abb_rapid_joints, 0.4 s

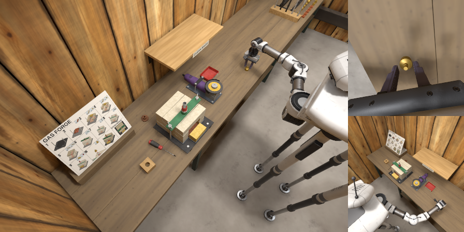R joints 78 87 -93 64 -92 87 -103, 690 -458 43, -1 1 -100, 100 0 -1, 35. Torso joints 655. Base. Camera 346 868 1252, 35 -40 -85, -77 -64 -1
MoveAbsJ [77.7,86.7,-92.9,64.4,-91.5,86.6,-103.3], vmax, fine, tool0;
g_MoveTo 34.7;
Set_torso [654.7];
Set_base [0.0,0.0,0.0];

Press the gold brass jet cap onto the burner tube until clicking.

MoveAbsJ [77.6,86.5,-93.1,64.4,-91.7,86.3,-103.3], vmax, fine, tool0;
g_MoveTo 0.0;
